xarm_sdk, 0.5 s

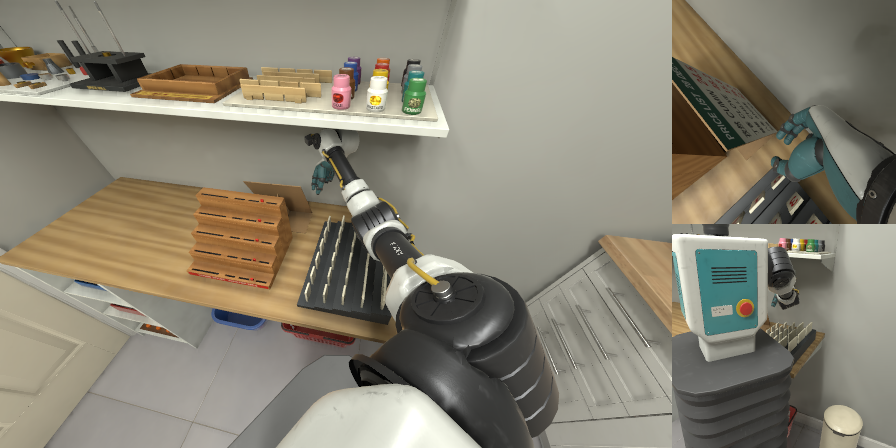R 578 -487 175, -6 46 -89, 84 -46 -29, 27, tips 15 26 124, 24 68 125, 6 68 125, -10 40 65, -21 39 59. Base. Head -45 46. Camera 51 -63 686, 49 -49 -72, -70 -71 0
arm.set_servo_cartesian([577.7, -486.5, 175.4, -161.7, -20.9, 54.7])
arm.set_gripper_position(239)
arm.move_thumb(15.3, 26.1, 124.2)
arm.move_index(23.7, 68.3, 125.3)
arm.move_middle(6.1, 67.9, 125.3)
arm.move_ring(-10.1, 40.4, 65.3)
arm.move_little(-21.3, 38.9, 59.4)
base.move(0.0, 0.0, 0.0)
head.move(-44.8, 45.7)

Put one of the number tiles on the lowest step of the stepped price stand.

arm.set_servo_cartesian([533.9, -464.0, 149.2, -176.6, -4.7, 84.7])
arm.set_gripper_position(159)
arm.move_thumb(15.4, 31.2, 124.2)
arm.move_index(23.6, 63.1, 125.2)
arm.move_middle(6.1, 63.9, 124.9)
arm.move_ring(-10.1, 40.3, 66.1)
arm.move_little(-21.4, 38.9, 59.0)
base.move(0.1, 0.0, 0.0)
head.move(-44.6, 45.7)
